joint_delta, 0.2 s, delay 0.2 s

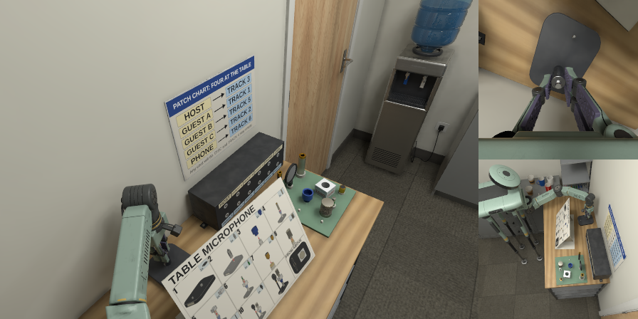R joints -9 106 83 63 79 102 108, 795 -258 82, 0 0 -100, -27 96 0, 22. Torso joints 603. Base. Camera 334 35 828, 38 -67 -64, -89 -45 -6

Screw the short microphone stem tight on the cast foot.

R503489483499518515957489 B500500500
